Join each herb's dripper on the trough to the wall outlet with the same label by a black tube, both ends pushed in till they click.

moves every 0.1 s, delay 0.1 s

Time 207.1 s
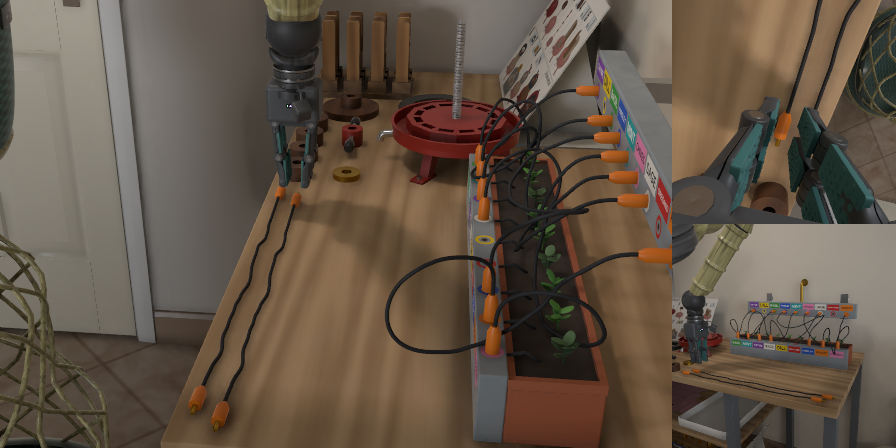C526 R483645583500600500401500511021e480494506

R498517500501500499500e503510508
R499510500
R500508499
R501507500
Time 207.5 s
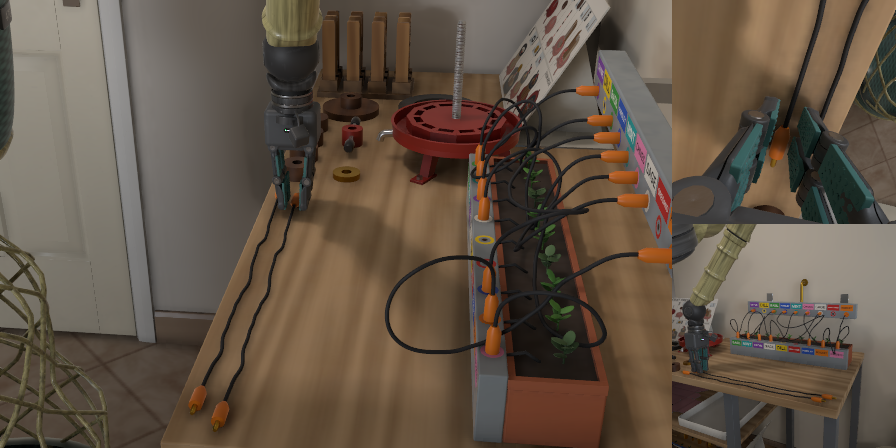C526 R482653583500600501401500511021e482499510

R500506500
R500504500
R500503500
hold
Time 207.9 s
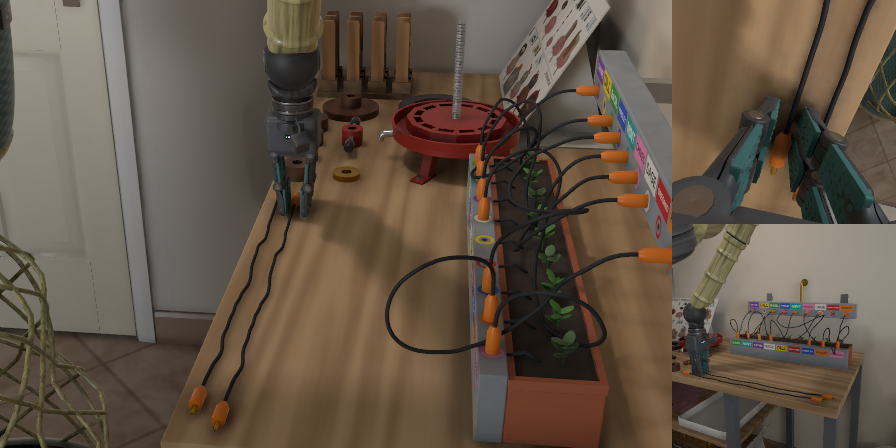C526 R482656583500600501401500511021e482501512

hold
R499501500500500500479
hold
R500501500
hold
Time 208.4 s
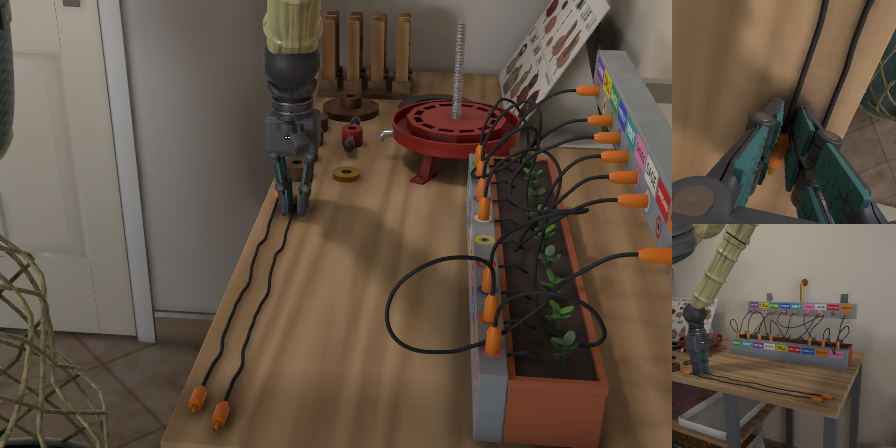C526 R482656583500600500401500512013e482501512

hold
hold
R507487498500504500500
R516472496500508500500e495483481
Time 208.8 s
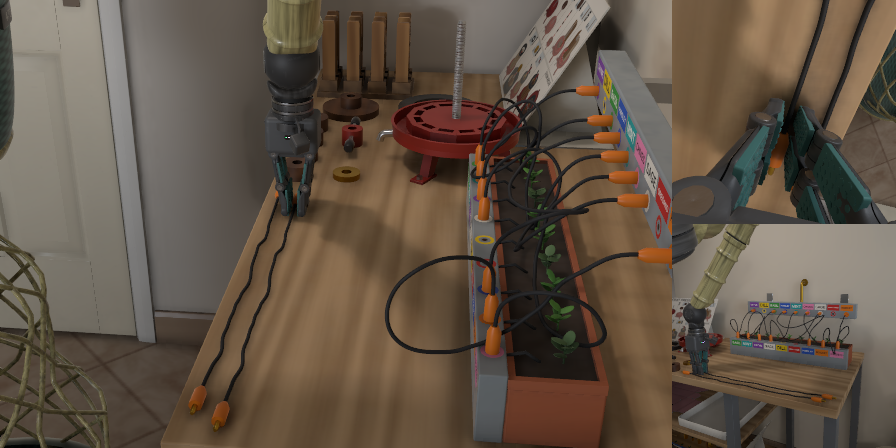C526 R482655583500600500401500512013e482501512

R524456494500512500500e493478470
R528449492500516500500e490475467
R532445491500517500500e487473468
R533445491499518500500e486475471
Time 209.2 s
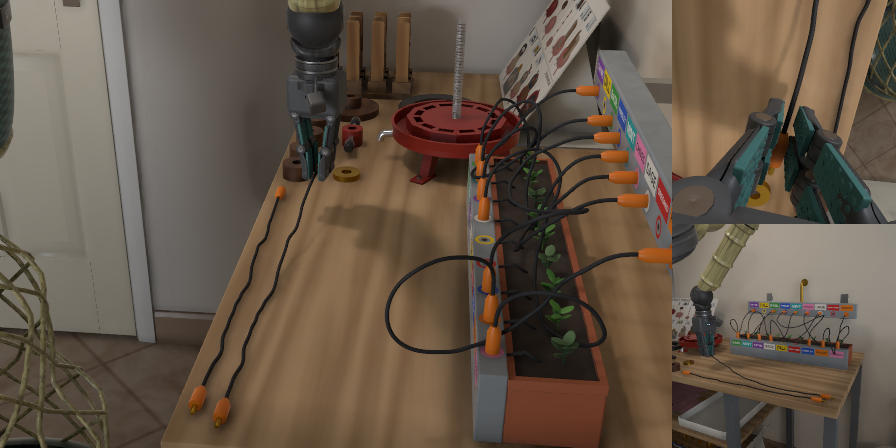C526 R493636580501600501405500532013e479492501

R536447491499519500500
R538450490500520500500
R542454488500523500500e490485483
R547458487500525500500e493490487
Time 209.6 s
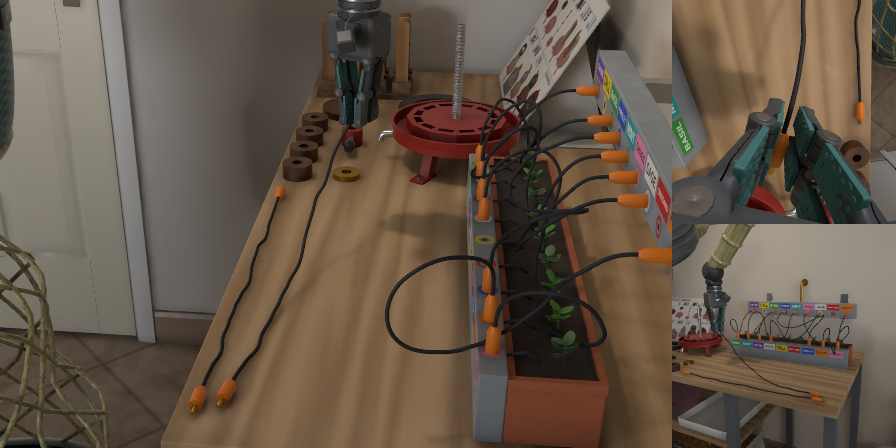C526 R509613575501600500419500558013e473481490

R552466486500527500500e496494494
R556472485499530500500e499498501
R559480484499532500500e503504506
R560487484500532499500e506508510
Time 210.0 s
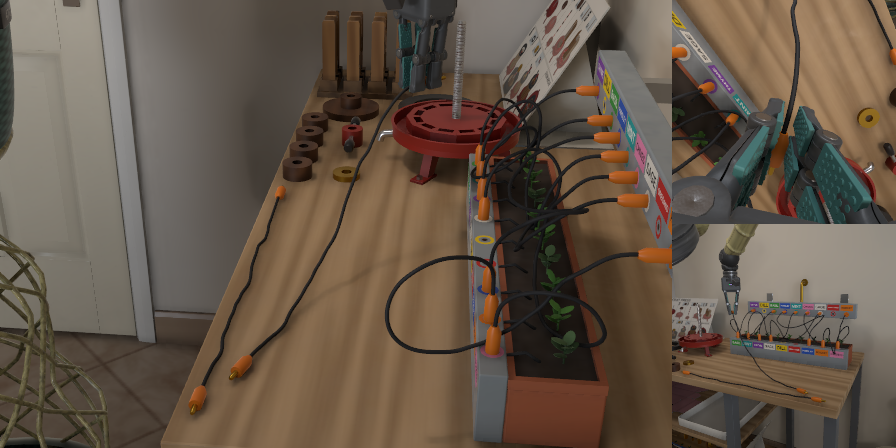C526 R532599569499600500450500587013e471479486

R561494485500531499500e510515514
R562500486499529499500e514522518
R562509489499524499500e517530521
R559518491500519499500e520538523
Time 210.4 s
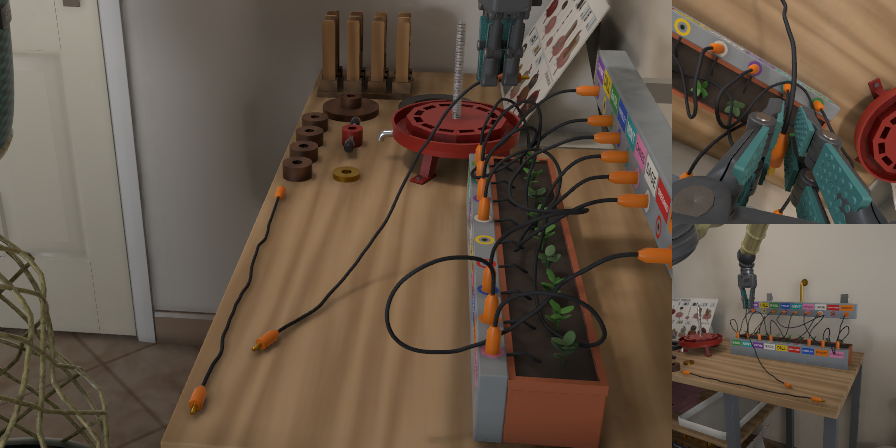C526 R559597562499600500493500600013e475486491

R549521494500513499500e518539521
R537519496499508498500e514533517
R520511499e507518511
R506504501500501499500
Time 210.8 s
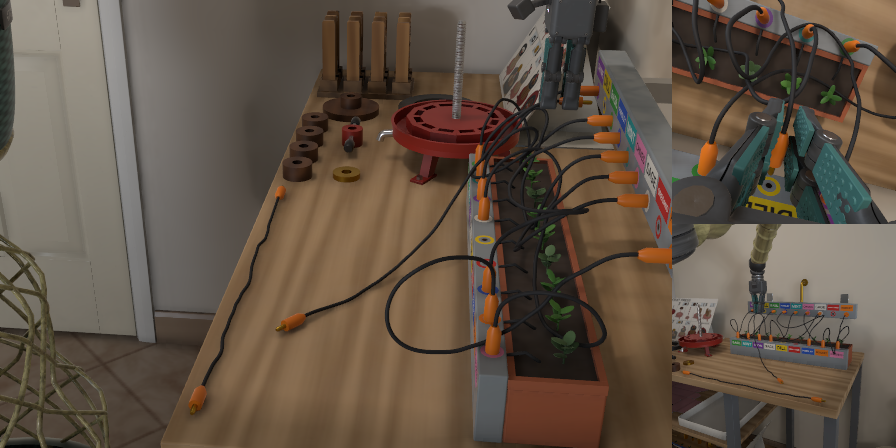C526 R578604559499600500511500599013e483502500

R499501501500500499500
hold
R500501501
R500500502
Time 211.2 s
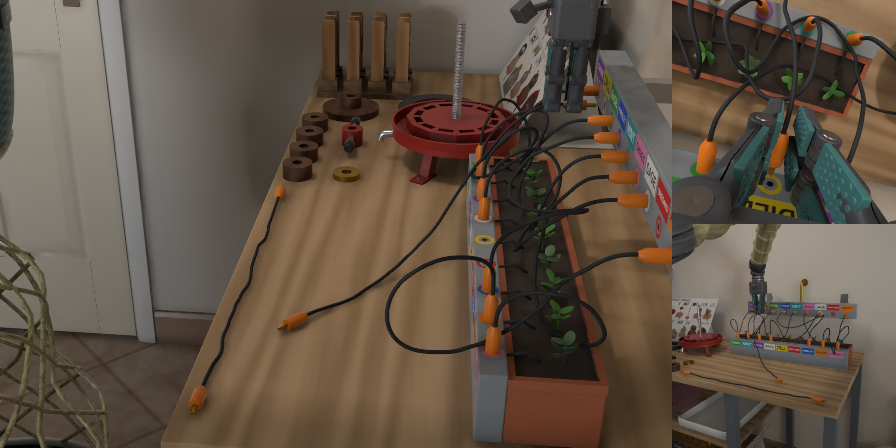C526 R579605559500600500511500599013e483503501

R499500500
hold
hold
R504500502
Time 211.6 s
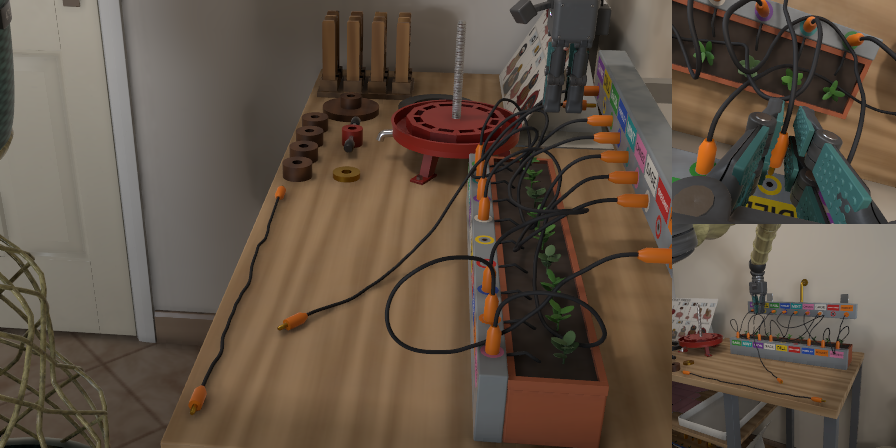C526 R578605559500600500511500599013e483503501

R508500503
R508500502
R506499500
R506499499
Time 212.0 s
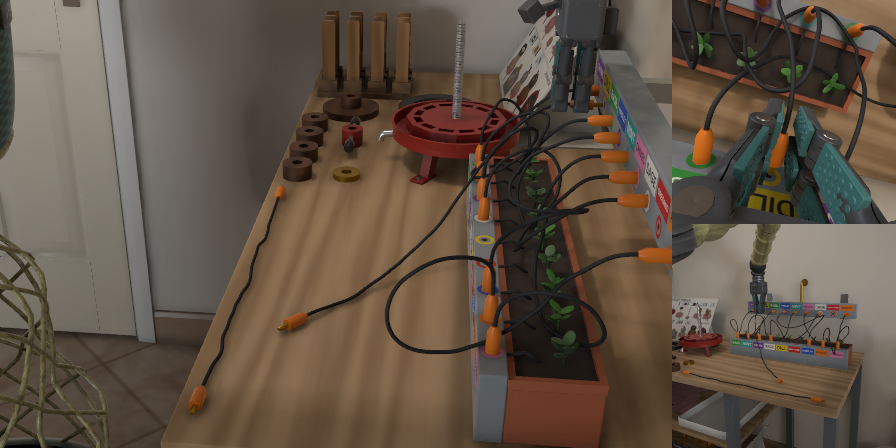C526 R581605560500600500511500599013e484505502

R507500499
R505500500
R503500500
hold
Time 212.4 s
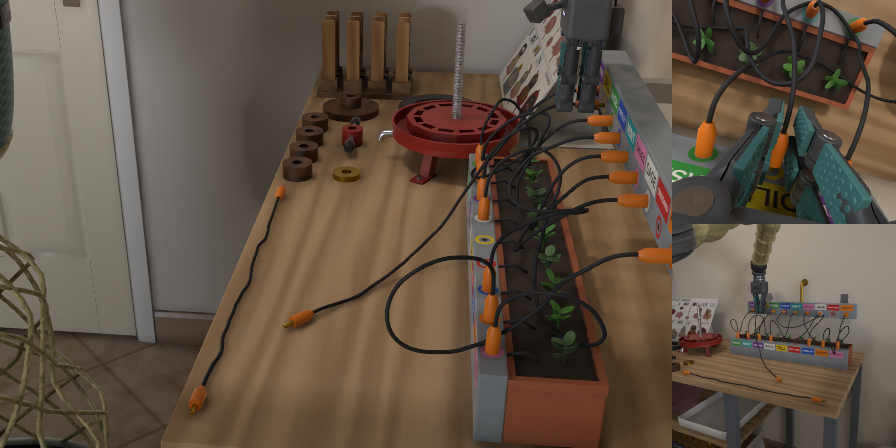C526 R583605560500600500511500599013e485507504

R503500501
hold
R506500501
R509500500
R512500500
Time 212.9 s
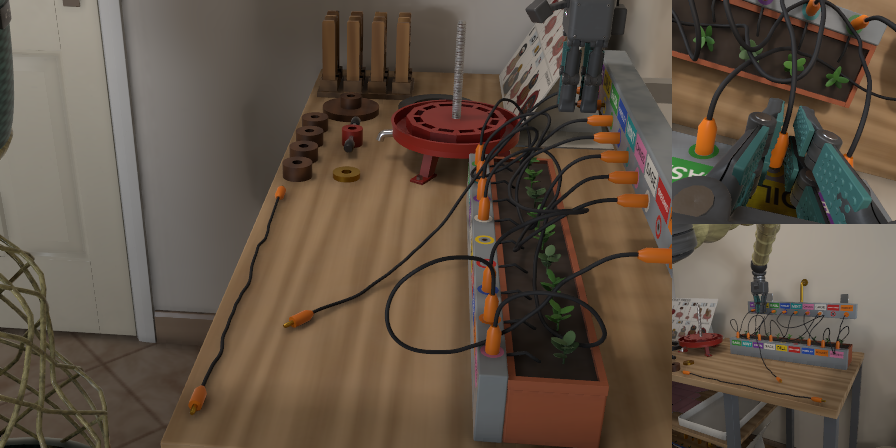C526 R584605560499600500511500599013e485508504

R514500500
R514500499
R513500499
R513500498
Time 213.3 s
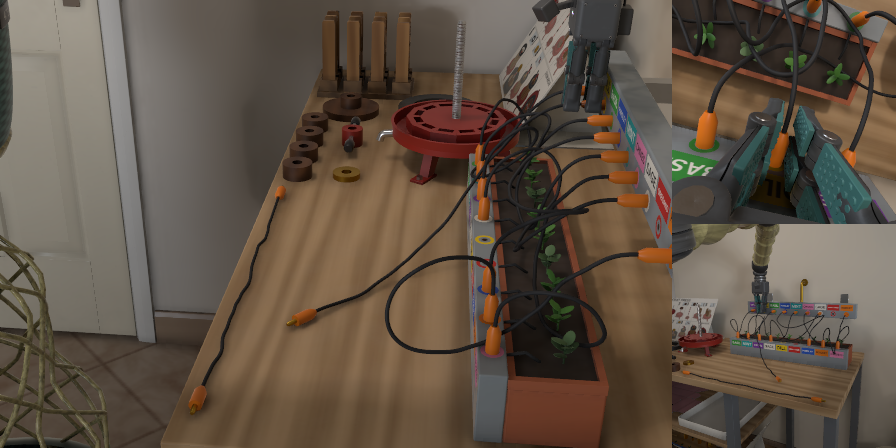C526 R585605560498600499511501599013e486511506

R512500499
R507500499
R502500500
R501500500
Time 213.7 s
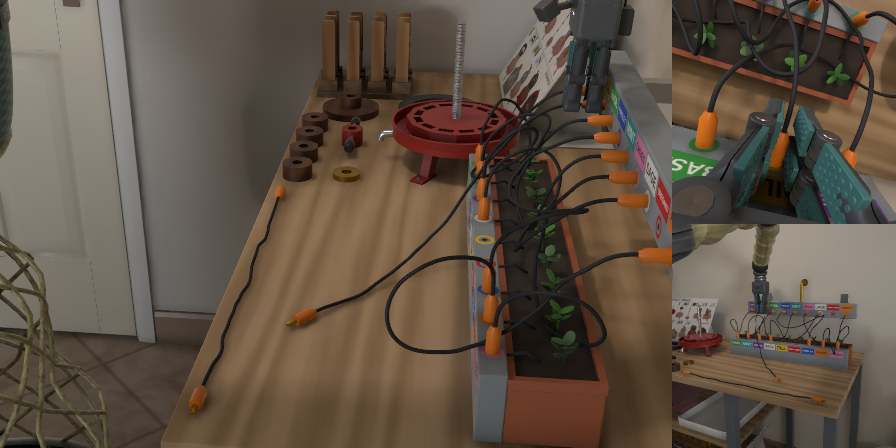C526 R585605559498600500511500599013e486511506

hold
hold
R500500501500500500500
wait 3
R500500500500500500513
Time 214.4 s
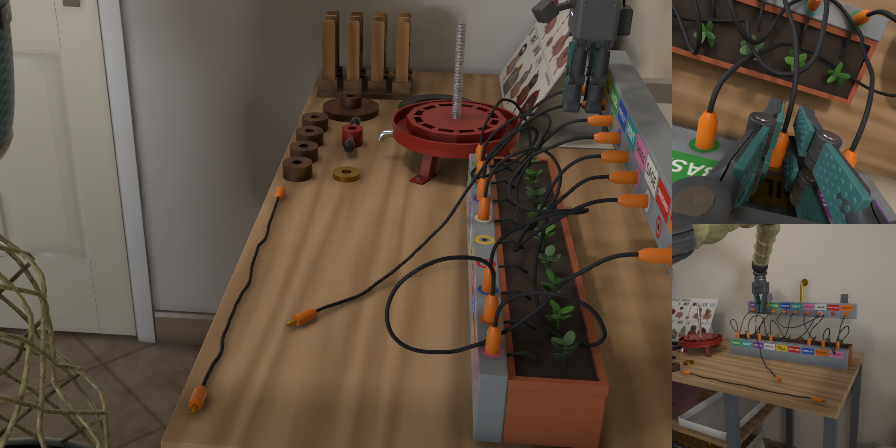C526 R585605559499600500511500599013e486509505

hold
hold
hold
R499495501
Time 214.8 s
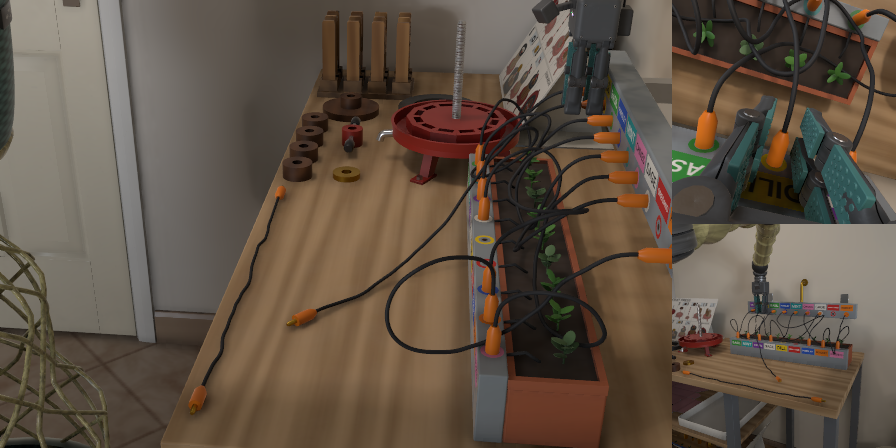C526 R585605559499600500511500599026e486510505

R498484501
R492472499500502500500
R480463493500510500503
R469466485500519500506
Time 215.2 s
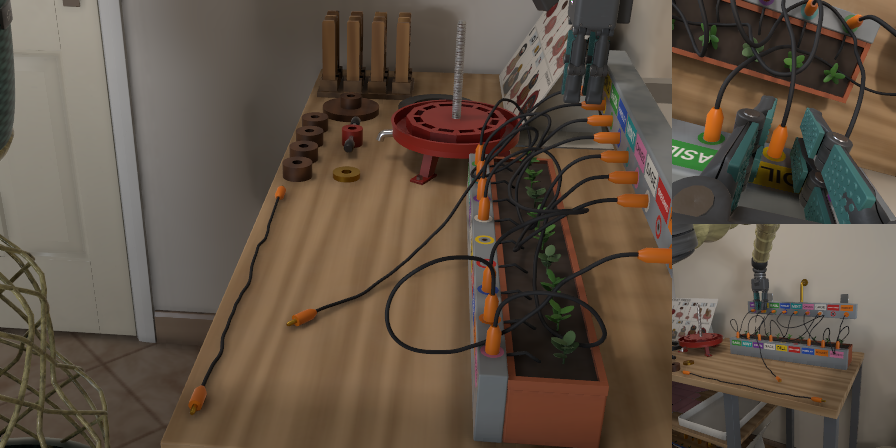C526 R584599560499600500512500599026e484505504

R459482477500527500500e478452469
R453499472500532500505e477456469
R451505470500534501500e474458474
R451504470500534501504e473459481
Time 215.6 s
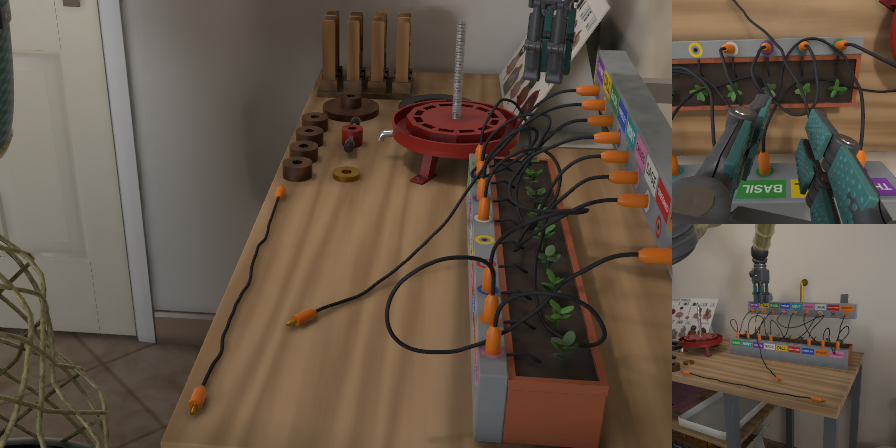C526 R568591551500600500547500588037e475484493

R450503471500535501500e472460486
R450505471500535500503e472463491
R451510471500535500500e472466496
R451515471500535501500e475471501
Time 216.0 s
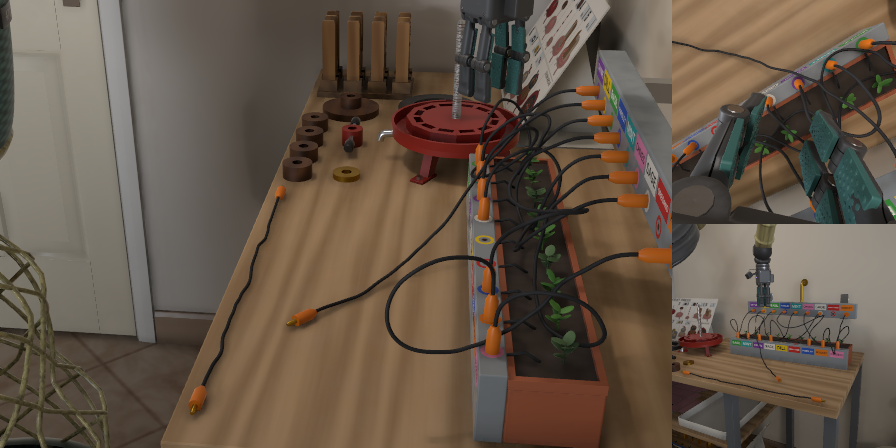C526 R547593538500600501585499553044e462466486

R450520471499534501500e479475507
R450526471499534501500
R452532472499533501500
R453537473500532501500
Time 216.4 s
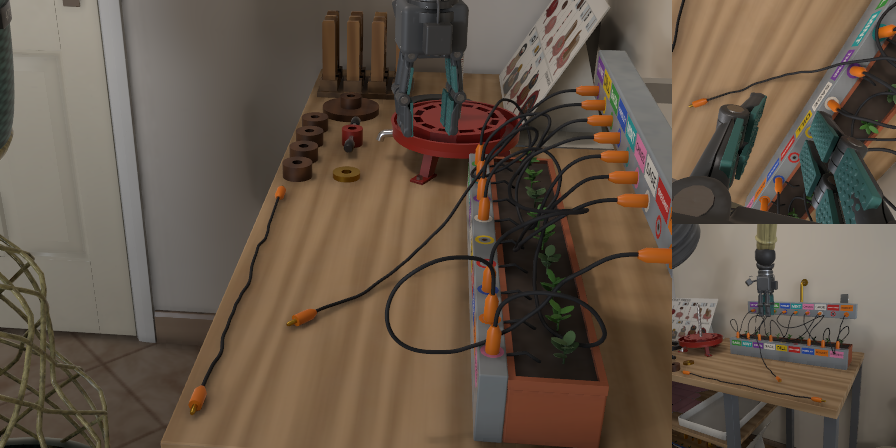C526 R525602525501600501600499504044e453455489

R455538474500531501500
R455539474499530501500e504504518
R455540475499530500500e509508516
R458537477499528500500
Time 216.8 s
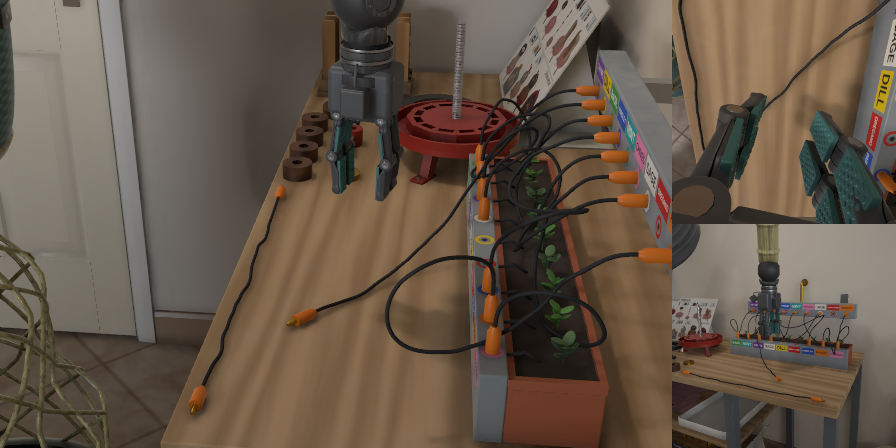C526 R505618514500600501591500458044e452454496

R465531480499524500500
R475522486500517500500
R488510493500508500500
hold
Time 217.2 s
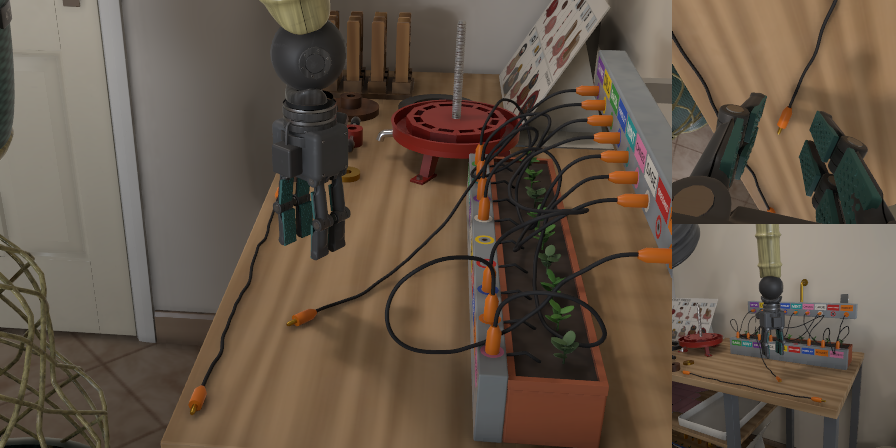C526 R491632505501600500570500429044e457459500

R500499501
hold
R501506500500500501488
R505521498500501501500
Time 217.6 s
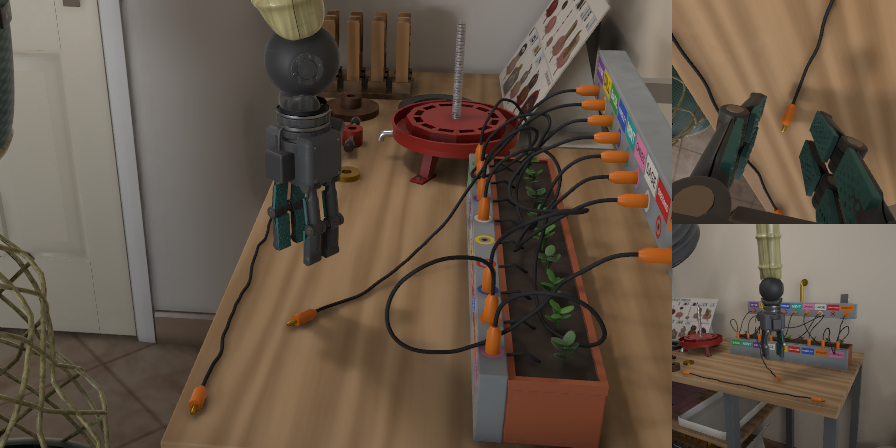C526 R490633505501600500569500428044e457459500

R507535496500501501483
R506541497499501500500
R504536498
R501526500
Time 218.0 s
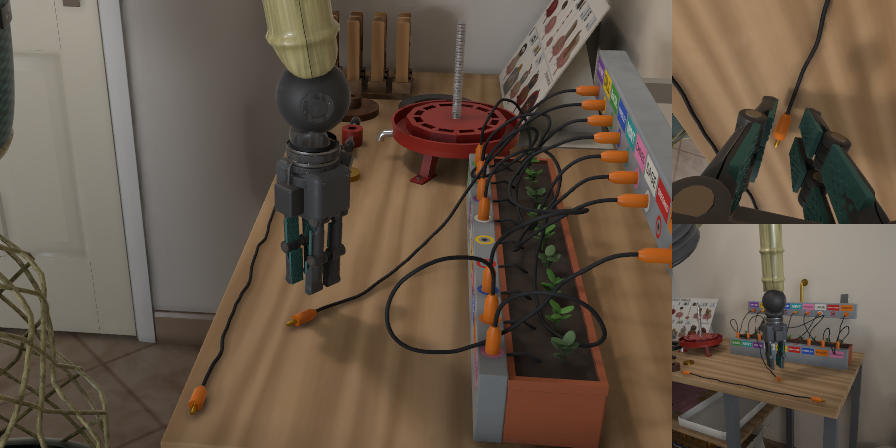C526 R492646503499600500568500427024e466470502

R500517500
R499512500
R500508500
R500505500
